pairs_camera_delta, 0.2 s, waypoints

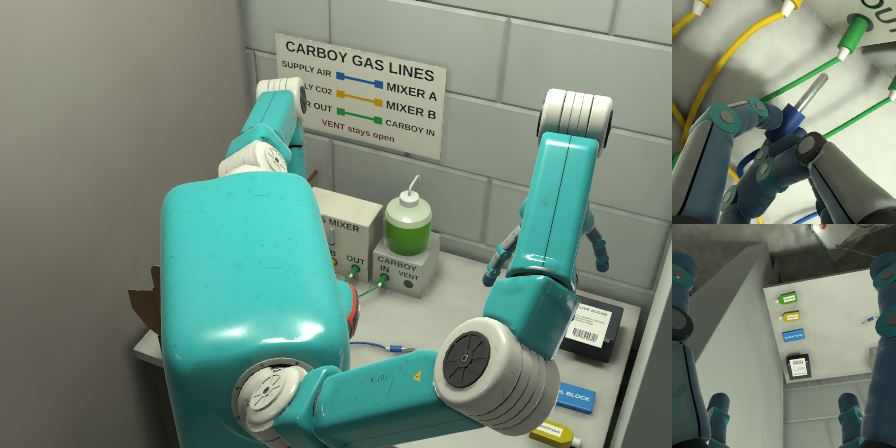R 259 58 1062, 1 78 63, -17 -62 77, 126, tips 0 -73 123, 72 0 123, 0 72 123, -72 0 123. L -26 133 1980, 29 45 84, 51 -82 27, 0, tips 0 -23 79, 11 0 121, 0 6 96, -11 0 121. Base. Camera 1426, -2 -78 -63

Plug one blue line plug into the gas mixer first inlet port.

R: position x=+0 y=+0 z=+0 | L: position x=-38 y=-13 z=+26 rotation rx=-0.1 ry=-3.9 rz=-3.1 thumb thumb_x=+0 thumb_y=+0 thumb_z=+5 index index_x=-15 index_y=+0 index_z=-9 middle middle_x=+0 middle_y=+8 middle_z=-13 ring ring_x=+16 ring_y=+0 ring_z=-10 | base forward=+0 left=+0 turn_left=+0.0
